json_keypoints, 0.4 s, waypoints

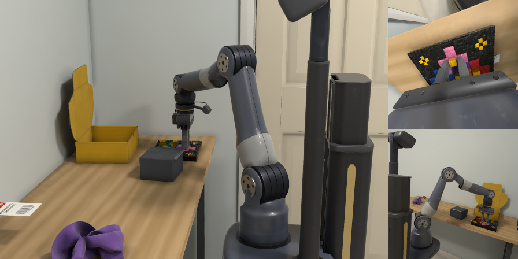R 344 -371 33, 0 0 -100, 0 100 0, 24. Base. Camera 75 1483 585, 12 -96 -26, -99 -13 -1
{"arm": {"points": [344.6, -370.6, 152.8, 344.5, -392.8, 32.9, 344.3, -349.1, 32.7]}, "base": [0.0, 0.0, 0.000]}

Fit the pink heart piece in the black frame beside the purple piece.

{"arm": {"points": [344.3, -370.7, 168.6, 344.0, -400.1, 48.7, 343.8, -341.6, 48.6]}, "base": [0.2, -0.1, 0.001]}
